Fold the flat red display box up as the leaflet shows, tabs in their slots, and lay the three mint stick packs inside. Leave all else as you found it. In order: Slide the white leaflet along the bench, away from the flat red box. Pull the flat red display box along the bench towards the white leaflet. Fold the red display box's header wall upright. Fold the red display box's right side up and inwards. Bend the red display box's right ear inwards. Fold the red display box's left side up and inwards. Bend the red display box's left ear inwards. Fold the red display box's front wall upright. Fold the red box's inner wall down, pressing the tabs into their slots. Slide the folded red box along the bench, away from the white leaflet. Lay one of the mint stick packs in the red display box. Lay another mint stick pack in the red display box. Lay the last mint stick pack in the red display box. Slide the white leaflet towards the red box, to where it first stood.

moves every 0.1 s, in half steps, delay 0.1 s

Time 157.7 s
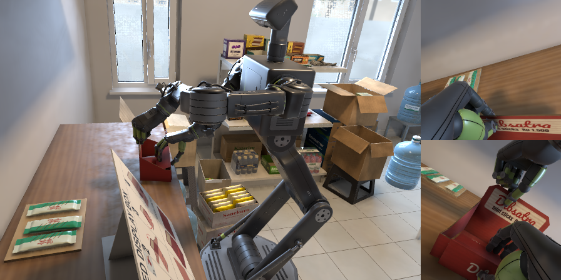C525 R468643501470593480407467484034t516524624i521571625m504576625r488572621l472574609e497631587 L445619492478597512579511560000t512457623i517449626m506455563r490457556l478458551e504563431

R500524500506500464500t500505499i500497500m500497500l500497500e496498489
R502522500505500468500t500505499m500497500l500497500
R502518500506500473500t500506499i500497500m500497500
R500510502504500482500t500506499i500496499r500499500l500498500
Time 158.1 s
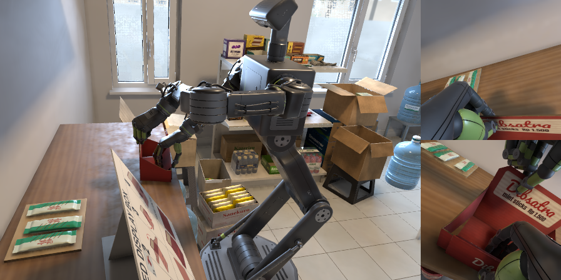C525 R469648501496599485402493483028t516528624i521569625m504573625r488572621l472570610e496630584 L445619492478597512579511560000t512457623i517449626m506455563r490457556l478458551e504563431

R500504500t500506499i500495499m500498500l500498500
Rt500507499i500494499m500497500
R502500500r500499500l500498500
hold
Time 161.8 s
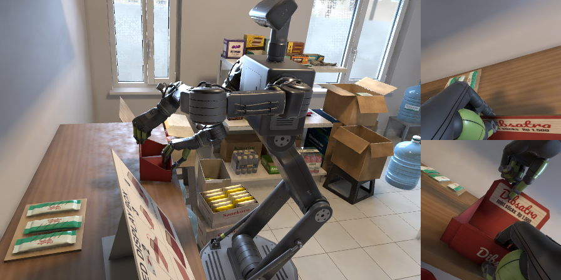C525 R472649501461590480411458484008t516539622i520561625m505562624r488563620l473564609e501633589 L445619492477597512579512560000t512457623i517449626m506455563r490457556l478458551e504563431

R498496502505502470500e485492484
R498498502505502470500
R498498500506500471500t502524489r500499500l500499500
R498498500506500471500
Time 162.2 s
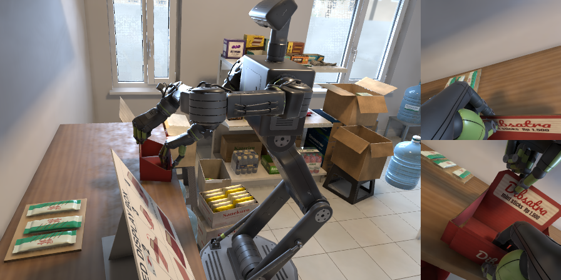C525 R472648501481597484404479483007t515538623i520560625m504561624r488563620l474562608e498632586 L445619492477597512579511560000t512457623i517448626m506455563r490457556l478458551e504563431

R500498502504500480500t503525489i500481493m500494499r500499500l499501501
hold
hold
Rt503527487m500495498r500499500l500499500
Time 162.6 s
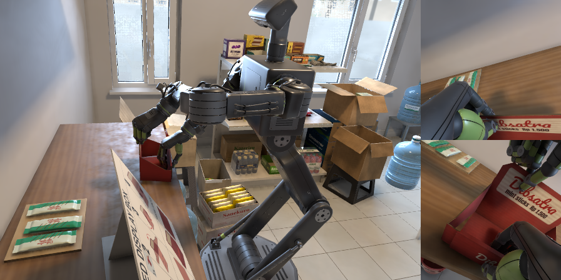C525 R471648501495599487402493483007t515538623i519559625m504560624r488562620l473562609e497631583 L445619492477597512579511560000t512457623i517448626m506455563r490457556l478458551e504563431

Rt503521492i501486495m500497499
Rt501507498i501495499m500499500
R504500501500500498500t500499500i500501500m500501500r500502500l500502500 L502508500
R502502500502500492500t500497500i499503500m500503500r500504500l500504500
R498504500502500484500t500495500i499504500m500505500r500506500l500507500
R494506501503500478500t500491500i500506499m500507500
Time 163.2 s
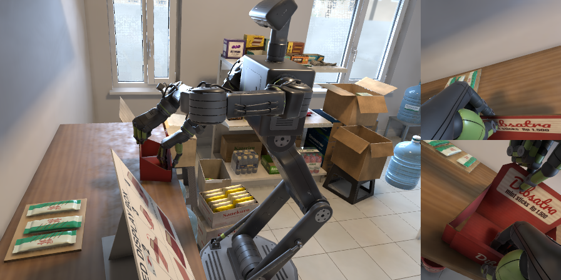C525 R471648501497599488402495483011t515536624i519562625m504562624r488563620l473563609e497631583 L445619492477597512579512560000t512457623i517448626m506455563r490457556l478458551e504563431

R492504500504500480500i501506500m500506501r500501501 L502508500
R496502499503500488500i502502500m500503501r500500501
Rt500498501i501500501m500503503l500501500
Ri501500501
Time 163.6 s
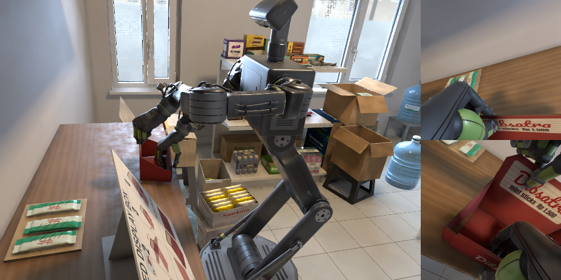C525 R471649501510599490402509483024t515527624i520567625m504566623r488567621l473569609e496630581 L445619492477597512579512560000t512457623i517448626m506455563r490457556l478458551e504563431

Rt500504500i501496500m500499502r500496500l500495500
Rt500506500i500495500m500497501l500495500
Ri500494500m500497501r500495500l500495500
Rt500504500i500495500m500496501r500496500l500495500
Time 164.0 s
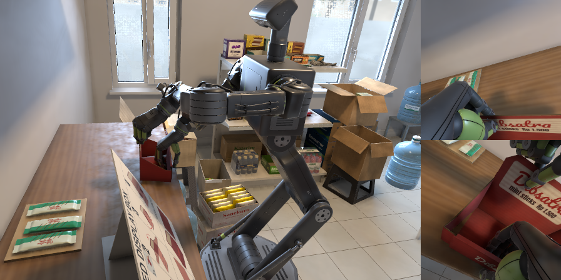C525 R470649501510599490402509483019t515530624i521563625m504564625r488564621l472565609e496630580 L445619492477597512579512560000t512457623i517448626m506455563r490457556l478458551e504563431

Rt500504500i500494500m500496501r500496500l500495500
Rt500505500i500494500m500496501r500495500l500495500
Rt500499500i500499500m500496501r500495500l500495500
Rt501507498i500495498m500499500
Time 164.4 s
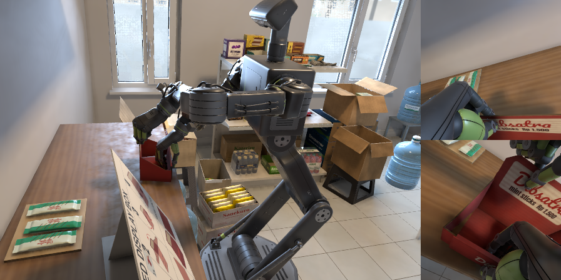C525 R470649501510599490402508483011t515533625i521559626m504560625r488559622l472559609e496630580 L445619492477597512579512560000t512457623i517448626m506455563r490457556l478458551e504563431

Rt502521492i499489495m500497498
Rt504532486i499483493m500494497r501496498
Rt504534484i499482492m500493496r501495498
Rt504532485m500493497l500499500
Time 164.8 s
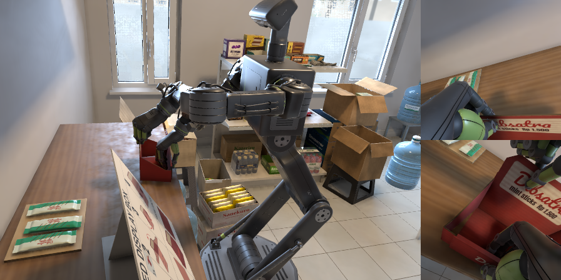C525 R471649501511599490402509483007t515535624i521557625m504558624r488557622l472556609e496630580 L445619492477597512579512560000t512457623i517448626m506455563r490457556l478458551e504563431

R498500502500500502500t504528486i497484493
R500500500497500512500r500496498 Lt513465479
R504500501495500521500
R505500503494500527500i501483493l501498499
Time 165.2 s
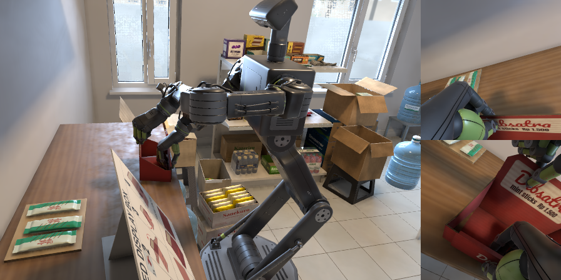C525 R471649501508599489402506482001t514539623i519555625m504556624r488556621l472556609e496630581 L445619492477597512579512560000t513457623i517448626m506455563r490457556l478458551e504563431

R505500503494502527500e504502519
R505500503496502528500
R505498503496502528500t504526488
R505498503494502527500
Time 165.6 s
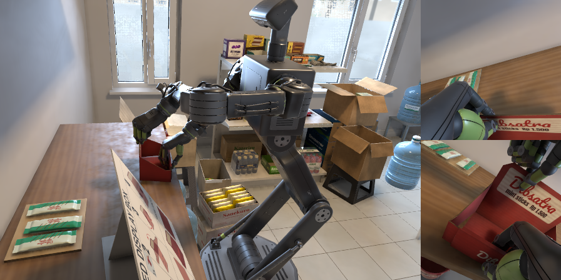C525 R471649501489598486403486482001t515540623i521556625m504556624r487556621l472557609e497631585 L445619492477597512579512560000t513457623i517448626m506455563r490457556l478458551e504563431

R506498501494500525500
R506498501496502526500
R505498503496502528500
R505498503496502528500
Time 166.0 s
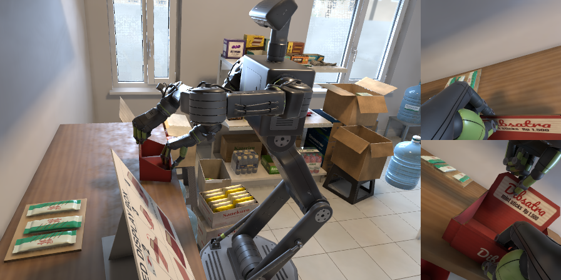C525 R472649501471594482407468483001t515540622i521556626m504557624r487556621l472558610e500632588 L445619492477597512579512560000t513457623i517448626m506455563r490457556l478458551e504563431

R505498503496502526500
R503498503496504520500
R502498502498504510500
R500498502501504496500t501527488
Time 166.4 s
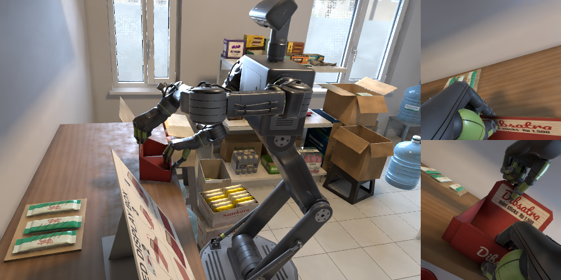C525 R472649501458588479413455483002t516539623i521556625m504555624r488555621l472558609e501633590 L446619492477597512579511560000t513457623i517448626m506455563r490457556l478458551e504563431

R496496501503504484500e492494490
R496496501504504480500
R496496501505504479500
R496496501506502475500
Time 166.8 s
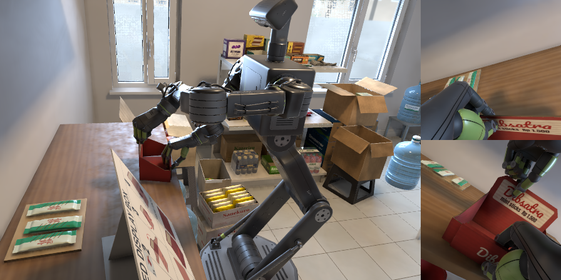C525 R472649501469593481408466483001t516540623i521556626m504556624r488556621l472558609e500632588 L445619492477597512579512560000t513457623i517448626m506455563r490457556l478458551e504563431

R496496499506502475500
R496496499506502475500t501525488i499482491l500496499
R498498500506502475500
R500498500503500484500
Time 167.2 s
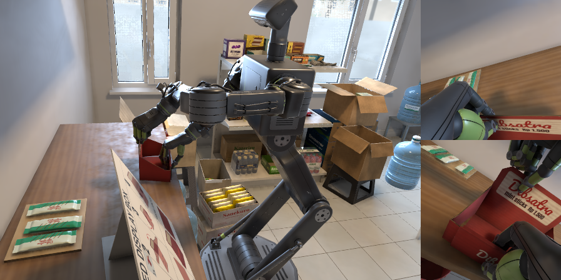C525 R472649501488598485403485482001t515539623i521556625m504556624r488556621l472556609e498632585 L445619492477597512579512560000t513457623i517448626m506455563r490457556l478458551e504563431

R502498500501500494500
hold
R502498500
Rt500520492i499487495m501496499r500497499
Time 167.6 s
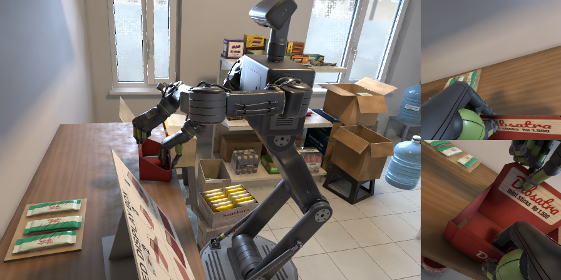C525 R471649501495599487402493482001t515539623i521555625m504556624r488556621l472555609e498631584 L445619492477597512579512560000t513457623i517448626m506455563r490457556l478458551e504563431

Rt500507498i500495499m500499500r500499500l500499500
Rt500499500i500501500m500501500r500501500l500501500
Rt500497500i500503500m499503500r500503500l500502500
R502498500t500496499i500505499m500505499r500504500l498506500
Rt500490500i500510499m500510500r500510500l501511500
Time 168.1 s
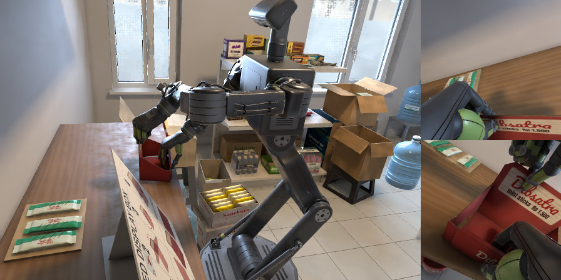C525 R472649501495599487402493482005t515537624i521558625m504558624r487557621l472556609e498631583 L445619492477597512579512560000t513457623i517448626m506455563r490457556l478458551e504563431

Rt500491501i500508500m500507501l500510500
Rl501507500
hold
Rr500501501
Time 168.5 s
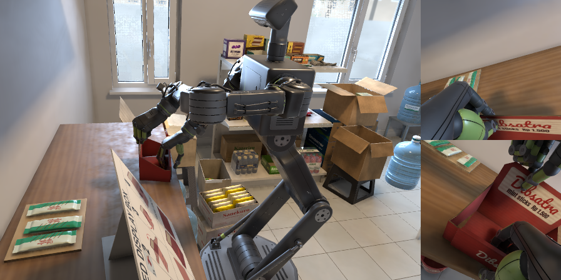C525 R472649501495599487402493482023t515528624i521567625m504566625r487567621l472568609e498631583 L445619492477597512579512560000t513457623i517448626m506455563r490457556l478458551e504563431

R502492498500500502500l500501500e492496500
R507472495497500514500e491492496
R510452492494500527500m500501500e490492492
R514444491493500533500
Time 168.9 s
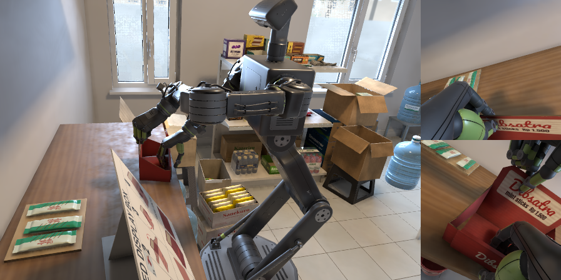C525 R472646501491599486402489483024t515527624i521567625m504566625r487568622l472569609e497630583 L445619492477597512579512560000t513457623i517448626m506455563r490457556l478458551e504563431

R516448493495500532500
R521464497497500522500
R527486500498500510500
R522504501499500504500
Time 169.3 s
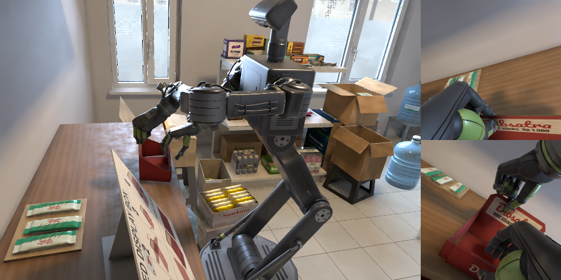C525 R474636499470594482407467483025t515527624i521567625m504567625r487568622l472569609e495629580 L445619492477597512579512560000t513457623i517448626m506455563r490457556l478458551e504563431

R510516500
R504520501
R502518500
R502516500
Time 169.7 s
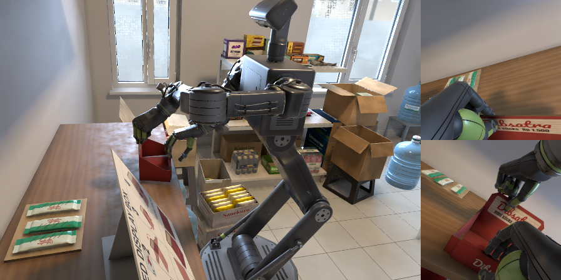C525 R477638499468593482408465484025t515527624i521567625m504567624r487568622l472569609e497631581 L445619492477597512579512560000t513457623i517448626m506455563r490457556l478458551e504563431

Rm501499502
hold
hold
Rm500498502
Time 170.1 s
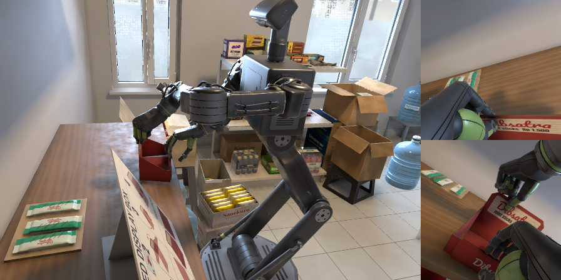C525 R477638500467593482408464484025t515527624i521567625m504568624r487568622l472569609e497631581 L445619492477597512579512560000t513457623i517448626m506455563r490457556l478458551e504563431

Rm500498503
hold
hold
hold
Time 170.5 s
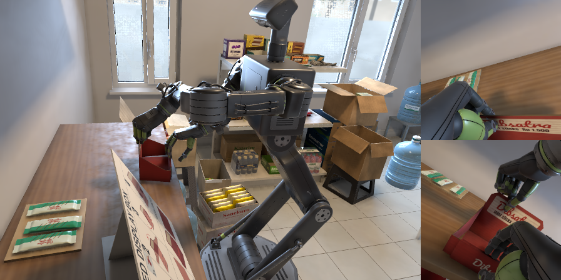C525 R477638500467592482408464484025t515527624i521567625m504567625r487568622l472569609e497631581 L445619492477597512579512560000t513457623i517448626m506455563r490457556l478458551e504563431

R502504502 L503504497t510472486i504523490
R503492505m500499502 L503498497t503490496i501508497
R501482504e491492496 Lt500501500i500499500
R503472505t500499500e487488493 L504496499t501503500i500497500
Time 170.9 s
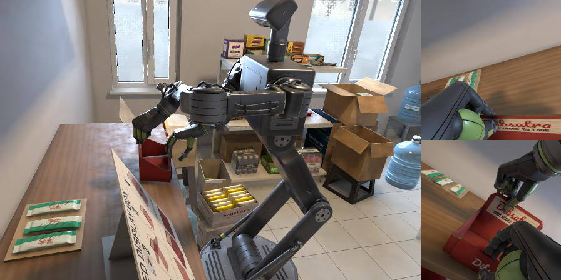C525 R477637500468593482408465483025t515527624i521567625m504567627r487568622l472569609e497631581 L445619492477597512579511560000t512457623i517447626m506455563r490457556l478458551e504563431

R504464509m500501498 L506484501t501505500i500496500
R501464515498500498500i500501500l500501500 L504470501t502518501i498480500m500499503r500502503l501502502
R492470525497502495500 L502454500t502519501i498482499m500501504r500503504l500501503
R484478535496504491500m500501499r500501500 L502442498t502512501i499489499m500501508r500500505l501502506
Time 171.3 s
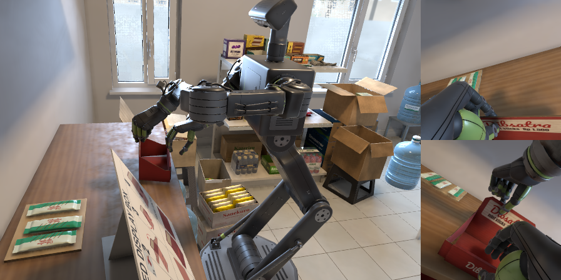C525 R477631502469593482407466483026t515526624i521567625m504567626r487568622l472569609e495629580 L446616491477597512579511560003t513465624i516440626m506455563r490458557l478459552e504562430

R478488544494504489500m500501500 L508436493500504500500t501503500i500499499m500500506r500500503
R473496549493506486500t500499500m500501500l500501500 L518440482502510498500m500500506r500500502l500500502e530468468
R470500551493506486500 L538464457507518497500m500500502r500500502l500500502e561482429
R472500551493506486500i500501500m500501500e503492562 L557488435511526496500m500500502r500500502
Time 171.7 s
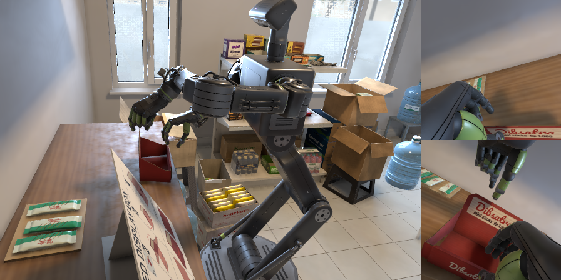C525 R472628510476595479404473488027t515526624i521568625m504568625r487569622l472570609e495629588 L447604489478597513581510558019t515477624i515429625m506456571r490459562l479461557e508555427

R473500549493504486500 L568502425513532495500m500500502r500500502l501501502
R471498549493504486500t500499500m500501500r500501500l500501500 L567506427515534497500r500500502
R470500553493506486500 L564520434513532497500
R469500555493506486500i500501500m500501500 L555534445511528496500r500501501l500500501
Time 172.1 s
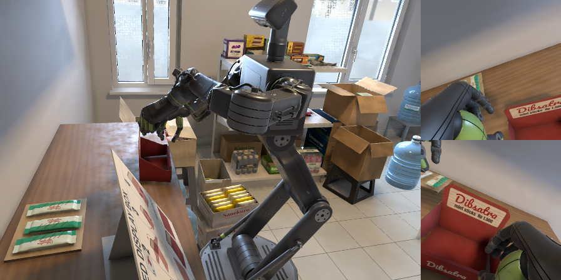C525 R466628521486596474402483492028t515525624i521569625m504569625r487569622l472571609e496627601 L460603475485595526592504539019t515476624i515429625m506456574r490459564l479461559e531559406

R469500555493506486500 L536558467507518497500r500501501
R469500555493506486500t500499500r500501500l500501500 L519580488504510499500
R469500555493506486500 L507588506
R471500549492506488500 L502582511e489528502
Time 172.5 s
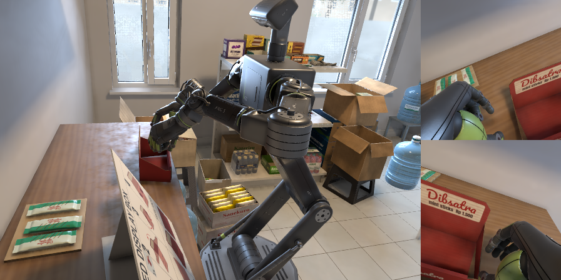C525 R460628532495595469400494497030t515524624i521570625m504570625r487570622l473572609e500625612 L469616467491594533597501525019t515476624i515429625m506456574r490460566l478461560e547567398

R483498531495502493500 L502550509
R495498511498500498500 L502516502500500500500
hold
hold
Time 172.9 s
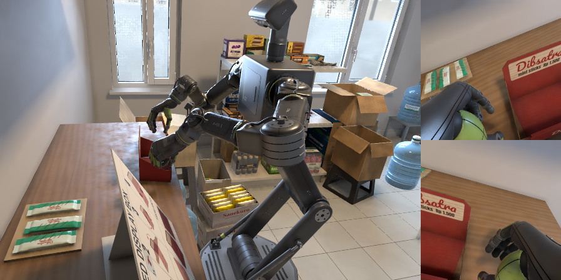C525 R456629539500594466400500499031t515524624i521570625m504570625r487570622l473573609e502623618 L469628468491594533597500524019t515476624i515429625m506456574r490460566l478461560e546571399

hold
hold
R502498502 L502496502
R503500503 L502496502
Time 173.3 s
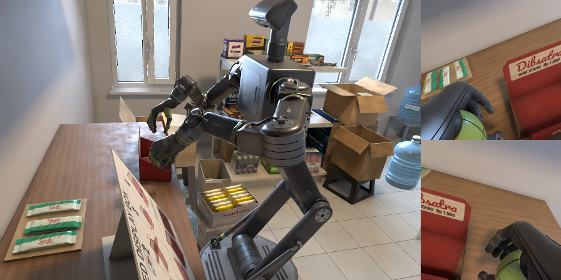C525 R456629538500594466400500500031t515524624i521570625m504570625r487570622l473573609e502623618 L469627468491594533597500524019t515476624i515429625m506456574r490460566l478461560e546571399

hold
hold
hold
R499526496e507504504 L499526506
R499554487e520512504 L495556511500498500500
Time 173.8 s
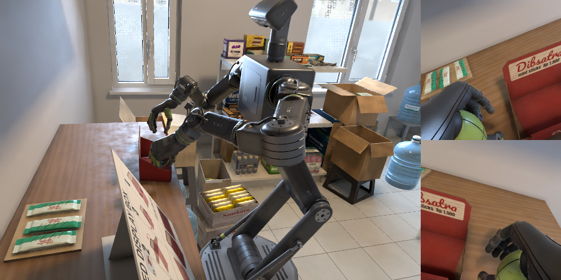C525 R456629539500594466400500500031t515524624i521570625m504570625r487570622l473573609e502623618 L469627468491594533597500524019t515476624i515429625m506456574r490460566l478461560e546571399

R499566485e527520500 L495570511
R500560484500498500500 L495564511
R503542478 L496544520
R506520473 L496522528
